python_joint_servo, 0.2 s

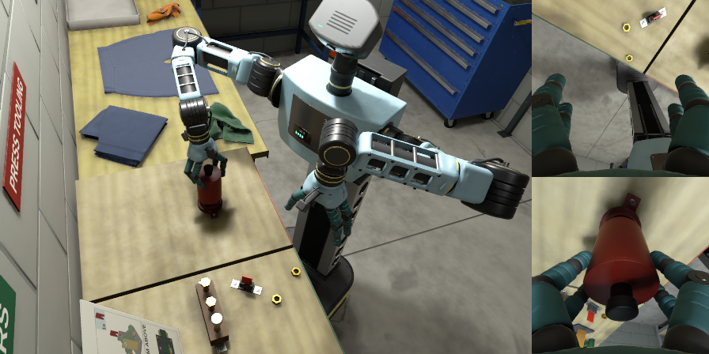R joints 110 80 -112 138 -83 75 61, 334 -212 989, 2 22 -97, -100 8 0, 57, tips 19 -36 130, 19 38 131, -19 39 131, -19 -37 131. L joints 142 51 -110 114 -52 98 -30, 368 184 1193, 0 0 -100, 0 -100 0, 112, tips 19 66 131, 19 -66 131, -19 -66 131, -19 66 131. Torso joints 721. Base. Camera 860 409 1878, -54 -41 -74, -67 74 7
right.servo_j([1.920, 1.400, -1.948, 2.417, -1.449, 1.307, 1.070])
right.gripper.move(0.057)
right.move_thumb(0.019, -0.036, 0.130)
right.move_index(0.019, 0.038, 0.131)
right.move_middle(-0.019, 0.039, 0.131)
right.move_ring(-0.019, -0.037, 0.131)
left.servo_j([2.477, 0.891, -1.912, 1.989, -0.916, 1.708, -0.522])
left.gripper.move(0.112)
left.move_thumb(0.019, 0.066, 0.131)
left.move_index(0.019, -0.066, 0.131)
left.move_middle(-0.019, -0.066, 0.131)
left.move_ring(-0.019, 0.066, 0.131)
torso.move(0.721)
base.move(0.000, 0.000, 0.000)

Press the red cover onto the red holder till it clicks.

right.servo_j([1.872, 1.400, -1.986, 2.417, -1.520, 1.255, 1.070])
right.gripper.move(0.042)
right.move_thumb(0.018, -0.004, 0.121)
right.move_index(0.019, -0.011, 0.111)
right.move_middle(-0.019, -0.012, 0.110)
right.move_ring(-0.019, 0.012, 0.110)
